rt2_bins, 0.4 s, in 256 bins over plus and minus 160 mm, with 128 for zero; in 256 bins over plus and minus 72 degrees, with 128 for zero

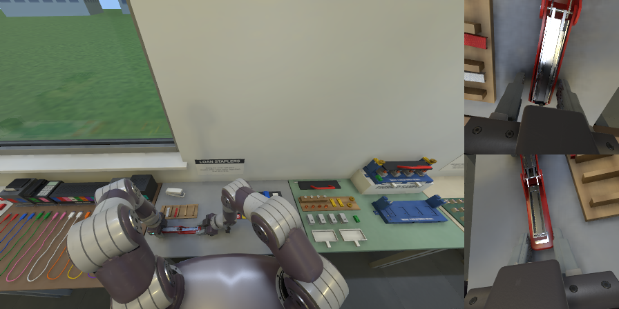R 338 166 19, 1 73 -68, 100 0 1, 33. L 336 362 19, 0 0 -100, -100 -1 0, 49. Base. Camera 24 0 894, 71 -2 -70, -3 -100 0

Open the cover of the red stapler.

0 128 128 128 128 128 128 255 128 131 132 128 128 128 123 128 128 128
